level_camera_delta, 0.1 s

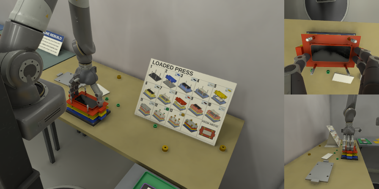R -225 707 932, -1 100 1, -84 -1 54, 136, tips 0 -81 175, 30 78 178, 0 78 178, -30 113 166. Base. Camera 794, 4 58 81, 100 -7 0

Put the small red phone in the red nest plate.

R501500499500500500501t500500500i500501500m500501500r500504497 B500500500
